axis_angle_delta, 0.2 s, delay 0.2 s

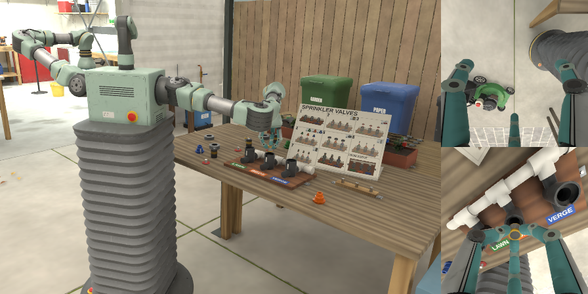R 208 -582 125, 1 1 -100, -100 4 0, 19, tips 0 -16 146, 16 9 146, -15 9 146. L 333 385 313, 0 0 -100, 0 -100 0, 142, tips 0 82 147, 71 -41 147, -71 -41 147. Base. Camera -1358 -730 644, 92 22 -32, 24 -97 2

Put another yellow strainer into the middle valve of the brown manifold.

right position: 0.0 0.0 -0.4; rotation: -0.92 0.30 -0.25 0.3; gripper: 0.4; thumb: 0.0 0.8 -0.4; index: -1.2 -0.6 -0.6; middle: 1.1 -0.6 -0.6
left position: 0.0 0.0 0.0; rotation: -0.86 0.51 -0.10 0.1
base: 0.0 0.0 0.0
